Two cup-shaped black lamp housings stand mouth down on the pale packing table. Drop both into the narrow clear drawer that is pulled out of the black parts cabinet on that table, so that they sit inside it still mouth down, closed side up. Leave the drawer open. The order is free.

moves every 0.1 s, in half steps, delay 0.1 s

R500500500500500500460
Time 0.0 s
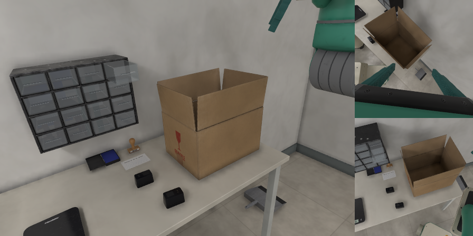C525 R590513480468592524533488593128e686499427

R485504489500500500460
R460514471499498498460
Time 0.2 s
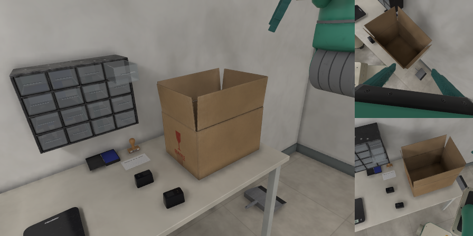C525 R589513479468592523534488593092e686499427

R439522454498492494500
R428526441494488492500
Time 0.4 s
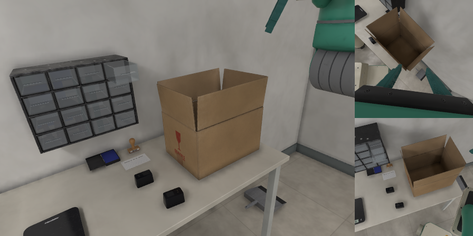C525 R582516474470593522531488594083e684496429

R420528438494484490500
R419528436493482488500
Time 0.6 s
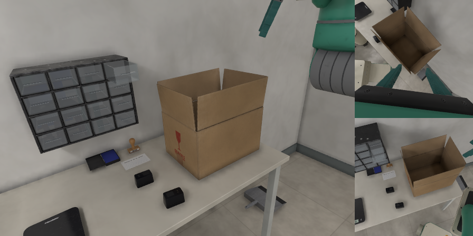C525 R573519467473594518525489596083e679492433

R421528436493482488500
R418530434493480488500e424476571
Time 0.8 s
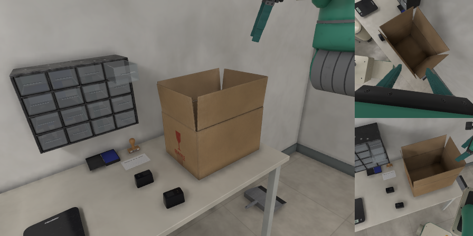C525 R565522459476596514518490598083e672486438

R419530436495480487500e409486584
R419530436495482487500e396494587
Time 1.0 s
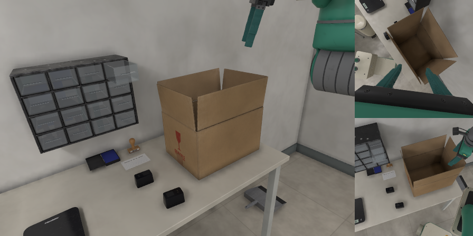C525 R555526452481598511510491599083e662485448

R421528436495482487500e386490580
R422528437496480484500e374496577
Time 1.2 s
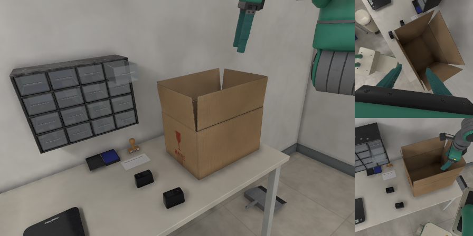C525 R547529445485599508502492600083e649483457

R422528437496480484500e366494567
R420530438496482486500e369480544
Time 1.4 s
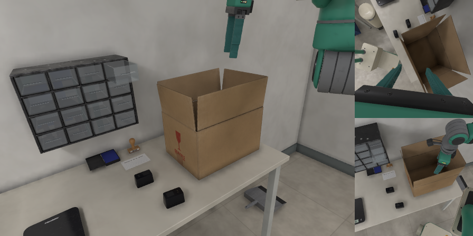C525 R538532438491599506494494600083e634483464

R422530437498482486500e371468524
R422532439498482486500
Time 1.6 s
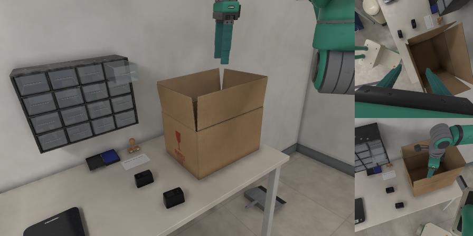C525 R529536431497600505487495599083e619479467

R424534443499482487500e361498519
R427536444499482487500e345544533
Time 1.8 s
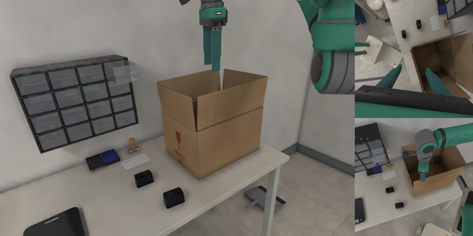C525 R521539425503600505480496598083e603477469

R427540444499482487500e343554524
R429546443501482487500e357532499
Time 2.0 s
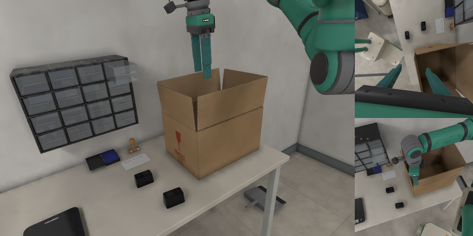C525 R513544418508600505473498596083e585484472

R434552445503484486500e371516482
R439558452504484488500
